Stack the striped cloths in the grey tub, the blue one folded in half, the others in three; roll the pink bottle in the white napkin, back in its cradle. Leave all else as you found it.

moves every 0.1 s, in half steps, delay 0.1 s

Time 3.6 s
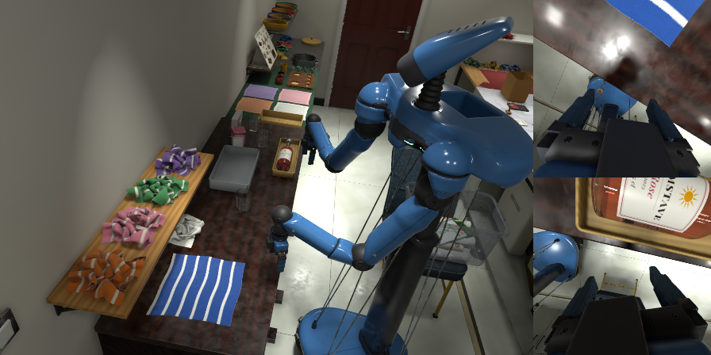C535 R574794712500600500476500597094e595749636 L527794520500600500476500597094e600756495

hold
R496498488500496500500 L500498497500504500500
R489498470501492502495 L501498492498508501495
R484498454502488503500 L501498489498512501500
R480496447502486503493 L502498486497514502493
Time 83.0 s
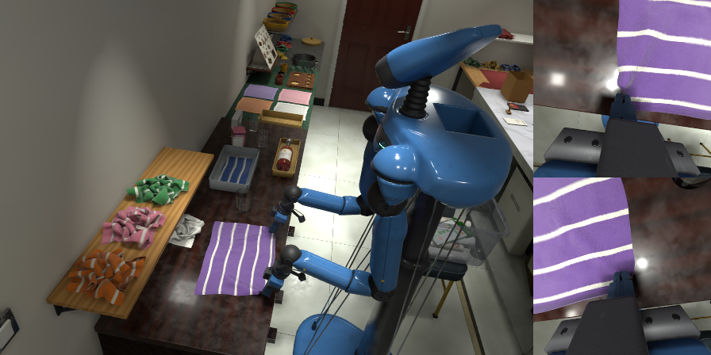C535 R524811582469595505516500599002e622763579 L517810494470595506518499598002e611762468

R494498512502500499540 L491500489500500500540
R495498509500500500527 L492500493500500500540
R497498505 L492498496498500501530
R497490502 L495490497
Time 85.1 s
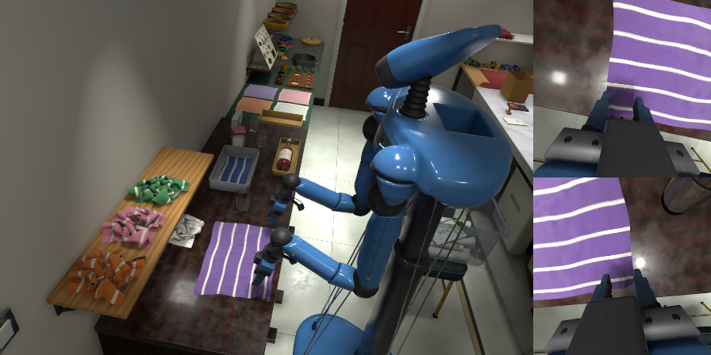C535 R522796582471596503509499600041e615764579 L505796501468595502509500600042e594764474

R498502481500484497500 L445500557500484503497
R497502480500484497500 L444500558501484502495
R495500478499484496500 L439500559501484502500
R495500478499482496497 L439502562500484503500
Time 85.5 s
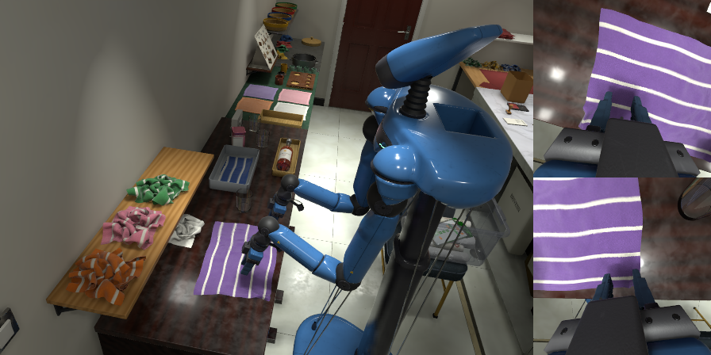C535 R521796577473596500497499600037e612764579 L493797514467594498497500600036e579762482

R498502478500482497500 L441500560500482503500
R498502478500484497500 L441500560501482504497
R498500478500484497500 L442500559501484504500
R497500480500484497497 L445500557500486503500
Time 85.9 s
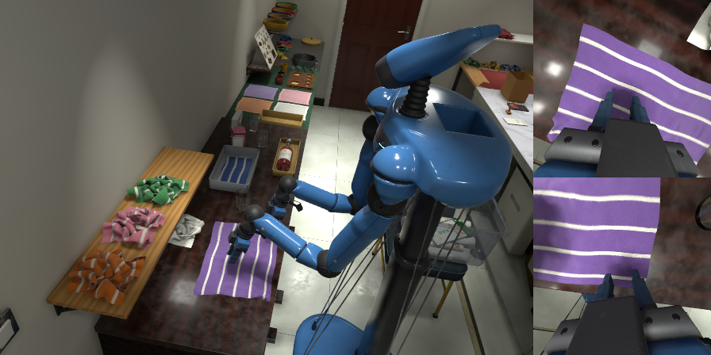C535 R520797573476597498485499599034e611764579 L480797526466594494485501599033e568758489

R498500481499486496500 L450500553501486502500
R498500484499488496500 L453500547501486502497
R498500484499488498500 L457500542500488503500
R499500486500490500497 L462498538500490503500
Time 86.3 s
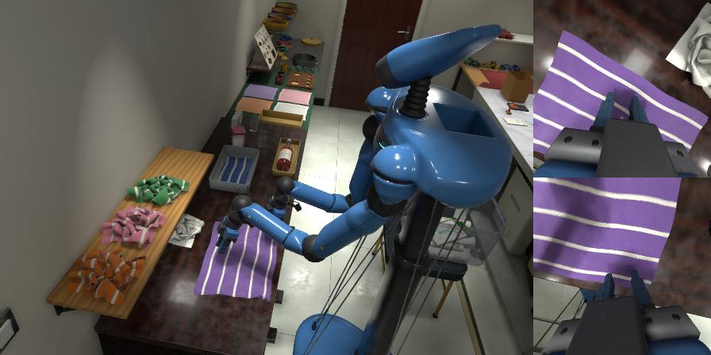C535 R520797569479598495474499597031e608764579 L469797537465593490474501596030e556750499

R498500488502492499500 L471498531501492502500
R498500491500492497500 L479498525501494502500
R501500494 L489500512
L497500502500500500497
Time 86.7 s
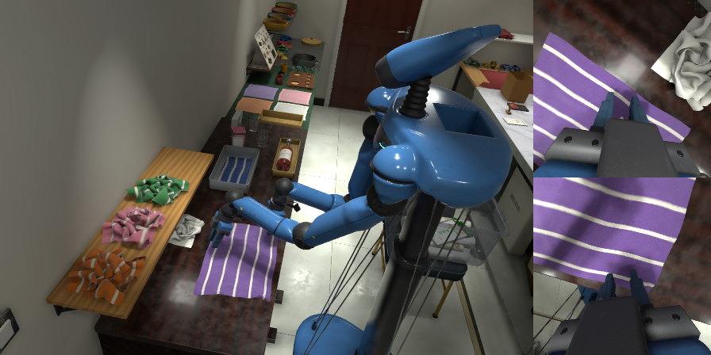C535 R519797566480598494467500595028e607764579 L462797544465593487467500594030e548743506

L500498500500500500497
hold
hold
hold
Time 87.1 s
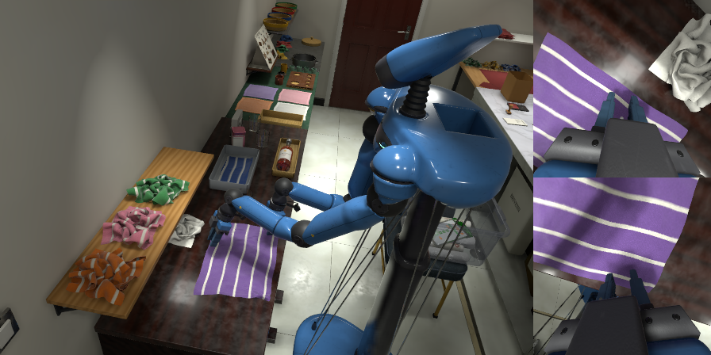C535 R519797566481598493467500594028e607764579 L461797545465593487467500594027e547743506

hold
B501502496
B503508485
B505515470
B508523456
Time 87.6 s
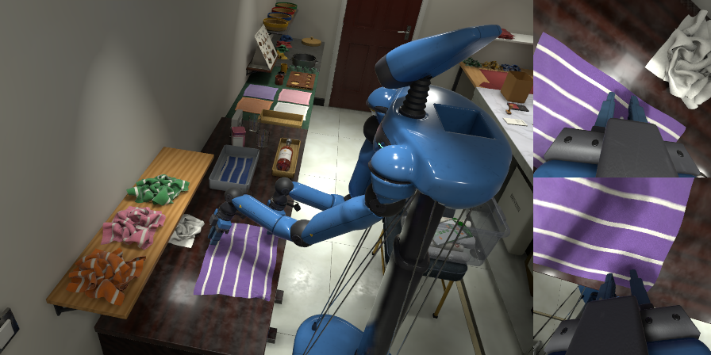C535 R520797568480598494470500595028e607764578 L461797548464593488470500595027e546743507

B511529444
B514533436
L498502497 B514535432
B514535432
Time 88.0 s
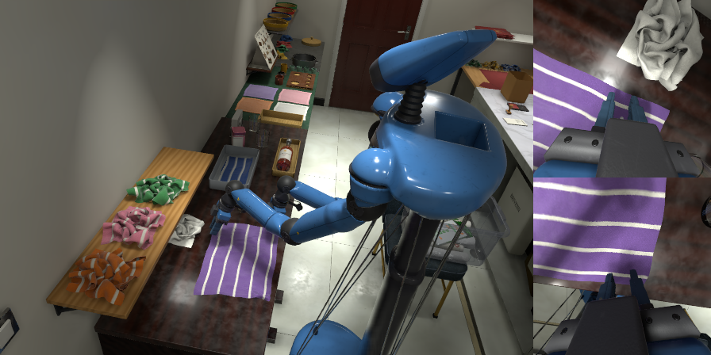C535 R522797573480598498487500599028e609764569 L460797565463593495487500599027e538743509

B513532436
B512527444
B509522454
B506516468
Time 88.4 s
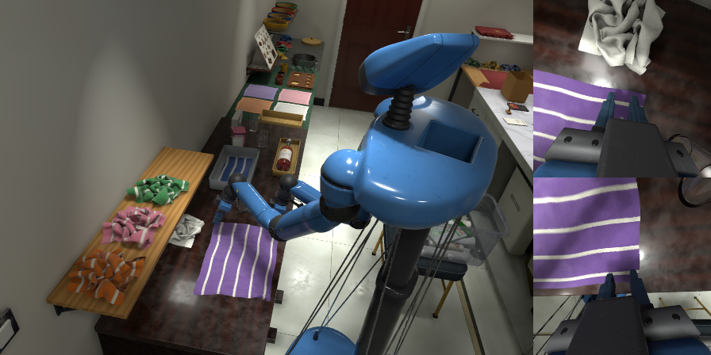C535 R524797579480598502506500600028e610764558 L462797582463593502506500600027e528743513

B502508484
hold
hold
hold
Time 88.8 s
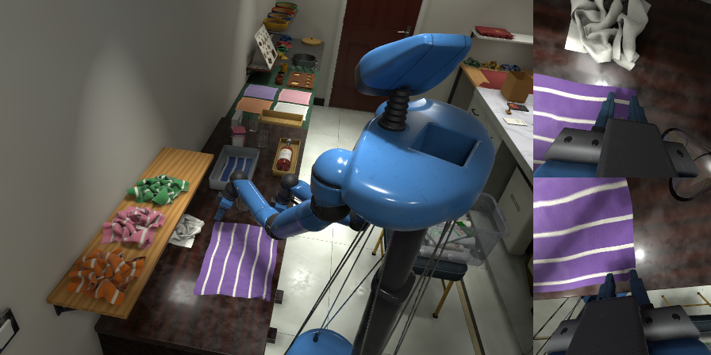C535 R525797580480598502510500599028e610764555 L464798586463593504510500599027e525743515

hold
hold
hold
hold
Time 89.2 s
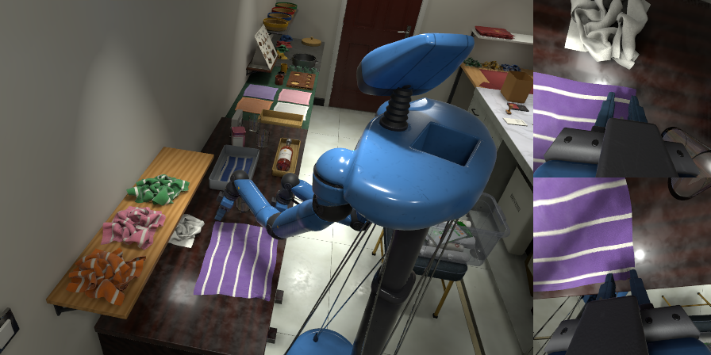C535 R526797581480598502510500599028e610764555 L464797586463593503510500599027e526743515

hold
hold
L501500502
R500508500 L500508503
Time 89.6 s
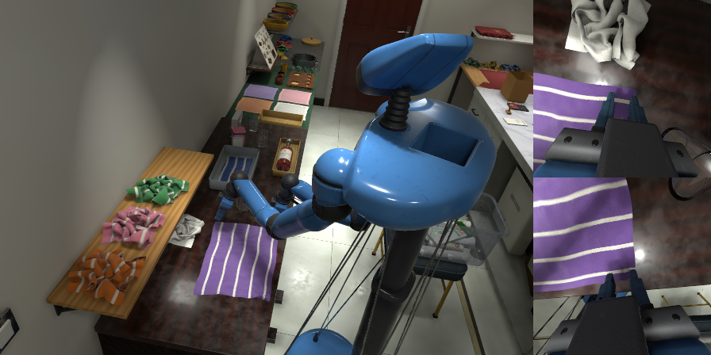C535 R526797581480598502510500599028e610764555 L464797586463593504510500599027e526743515

R498518501 L498516504
R500526503 L496524508
R501530504 L495528509
R502532503 L496528511
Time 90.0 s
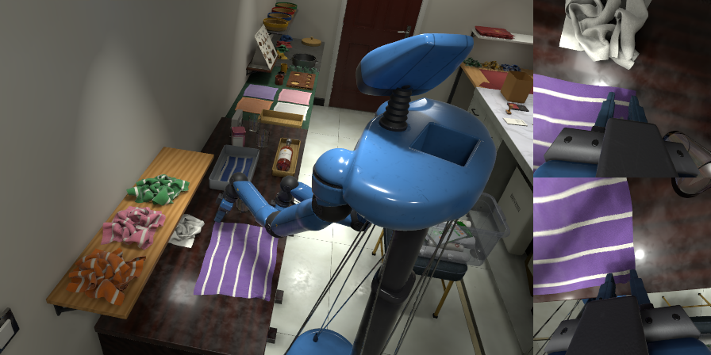C535 R525802581480598502510500599028e611764555 L463802587463593503510500599027e525742516

R501532502 L496528511
R500530503 L497528510
R500528503 L497526510
R500522503 L498522507
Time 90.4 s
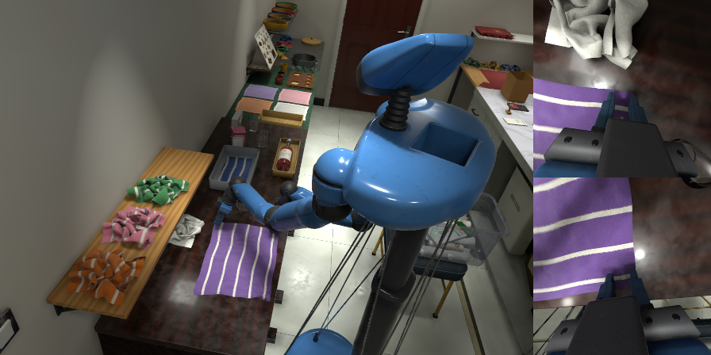C535 R526809582480598502510500599028e612764554 L463808590463593503510500599027e523738519

R501516502 L498516504
R501508502
R500502500
hold
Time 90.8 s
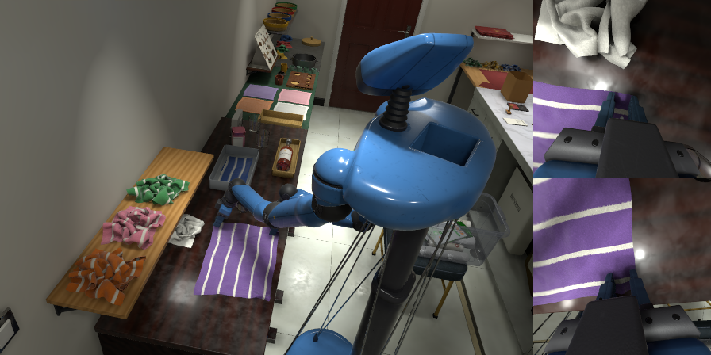C535 R526812582480598502510500599028e612764554 L462811591463593503510500599027e522736521

L500500500
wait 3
R500504500 L499504498
R500508500 L499506498
R500508500
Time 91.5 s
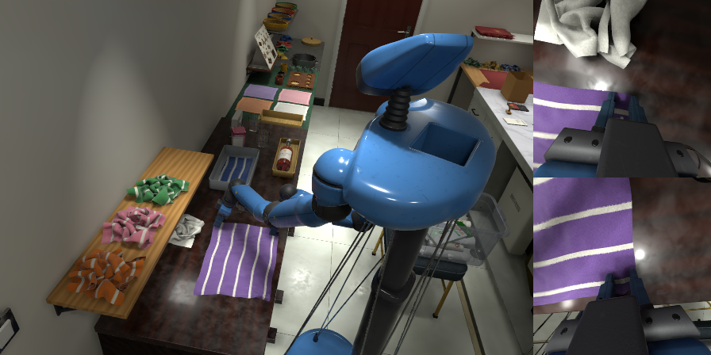C535 R525812582480598502510500599028e612764554 L462812591463593504510500599027e522735522

R500508500 L500504500
R500506500
hold
L500506500
R500506500498500501492 L500506500500500500495
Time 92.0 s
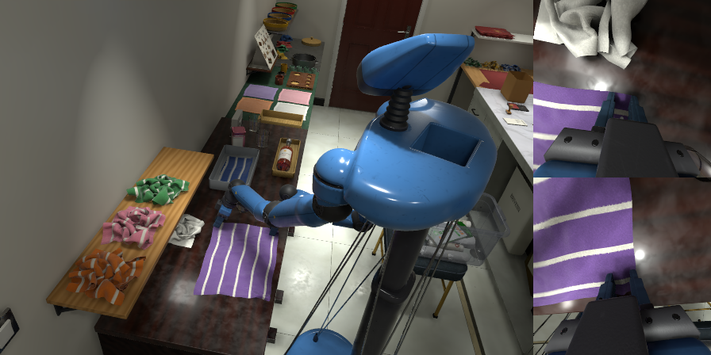C535 R525812582479598502510500599028e612764554 L462812591463593504510500599027e522735522

L499506498
R500504497 L499506498500500500490
R499506496 L499508496500500500490
R499506496499500498490 L499506493500500500493
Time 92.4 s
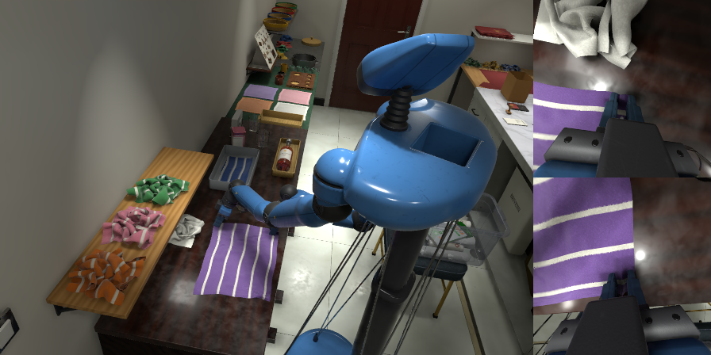C535 R525812582479598502510500599020e613764554 L462812591462593504510500599017e522735522

R499506493499500498490 L500506490
R500506490500500500497 L500508490499500498491
R500506490 L498508488
R501504492499500498497 L498506488497500500497
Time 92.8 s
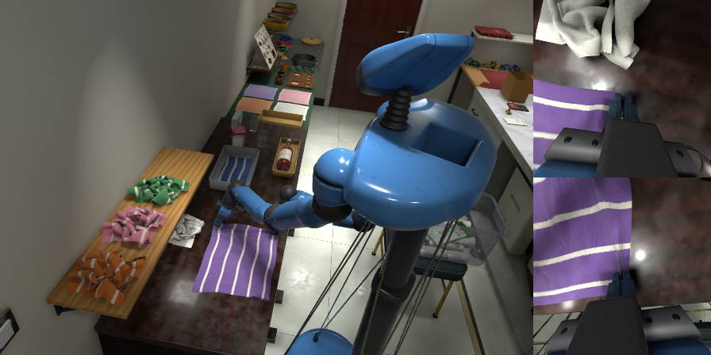C535 R525812581479598502511500599005e613764554 L462812589463593504510499599008e522737520

R499506493 L498508491
R499506493 L498508494
R501506494500500500500 L499506493500500500500
L499506493
